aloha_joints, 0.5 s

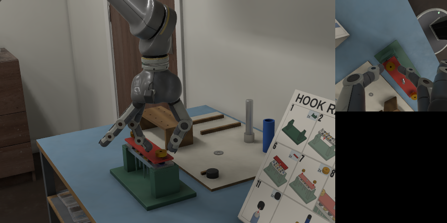R joints -19 49 -65 114 38 65 131, 480 -252 138, -1 0 -100, -73 69 0, 35, tips 0 -31 176, 30 123 158, 0 28 178, -30 123 158. Torso joints 772. Base. Camera -24 -1138 540, 49 82 -31, 85 -53 -5
[-0.332, 0.861, -1.128, 1.987, 0.656, 1.143, 2.290, 0.23, 0.000, -0.031, 0.176, 0.030, 0.123, 0.158, 0.000, 0.028, 0.178, -0.030, 0.123, 0.158, 0.772, 0.000, 0.000, 0.000]

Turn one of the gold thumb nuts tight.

[-0.199, 0.693, -0.913, 1.983, 0.468, 0.981, 1.556, 0.23, 0.000, -0.030, 0.175, 0.030, 0.125, 0.156, 0.000, 0.028, 0.178, -0.030, 0.125, 0.157, 0.772, 0.000, 0.000, 0.000]
